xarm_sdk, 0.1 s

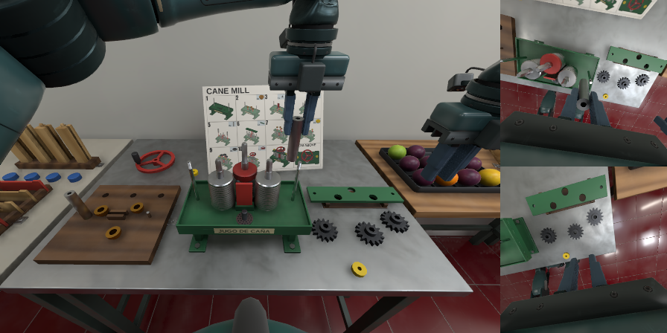R 384 -336 211, 0 0 -100, -1 -100 0, 21. L 447 -85 268, 0 0 -100, -1 -100 0, 22. Base. Head 0 38. Camera 116 0 433, 79 0 -61, 0 -100 0
right.set_servo_cartesian([383.6, -336.4, 211.0, 179.9, -0.1, -0.4])
right.set_gripper_position(160)
left.set_servo_cartesian([446.7, -85.3, 267.9, 179.9, 0.2, -0.3])
left.set_gripper_position(167)
base.move(0.0, 0.0, 0.0)
head.move(0.1, 37.8)

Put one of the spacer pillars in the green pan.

right.set_servo_cartesian([383.5, -336.6, 210.9, 179.9, 0.0, -0.4])
left.set_servo_cartesian([446.7, -94.3, 266.9, 179.9, 0.2, -0.3])
left.set_gripper_position(1)
head.move(0.0, 37.8)
